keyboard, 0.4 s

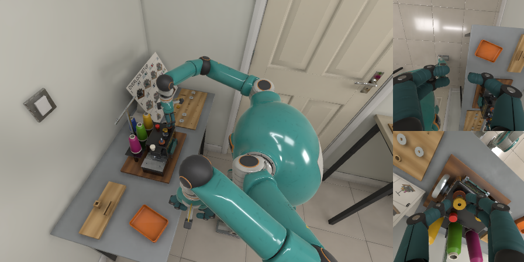R -115 731 707, 0 100 1, 41 1 -91, 27, tips 0 -23 145, 12 21 147, -12 22 147. L 11 605 213, -1 100 0, -97 -1 22, 30, tips 0 24 129, 12 -23 131, -12 -23 131. Base. Camera 918, 3 75 66, 100 -4 0

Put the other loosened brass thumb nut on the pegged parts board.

R> d2 e47 x1 L> x1
